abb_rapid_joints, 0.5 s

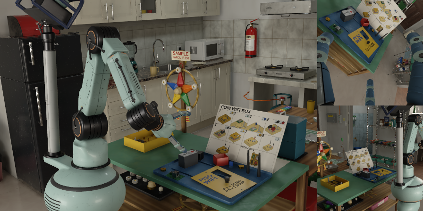R joints 100 15 125 59 84 -60, 145 -342 357, 86 16 -49, 23 -97 11, 142, tips 0 -82 147, 71 41 147, -71 41 147. Torso joints 313. Base. Camera -815 -1178 804, 70 67 -26, 68 -73 -5
MoveAbsJ [100.3,15.0,124.5,59.4,83.6,-60.1], vmax, fine, tool0;
g_MoveTo 142.1;
Set_thumb [0.0,-81.8,146.7];
Set_index [70.7,40.8,146.7];
Set_middle [-70.7,40.8,146.7];
Set_torso [312.6];
Set_base [0.0,0.0,0.0];

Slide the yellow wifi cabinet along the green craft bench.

MoveAbsJ [100.3,15.1,124.5,59.4,83.6,-60.1], vmax, fine, tool0;
Set_base [12.9,15.5,-0.3];
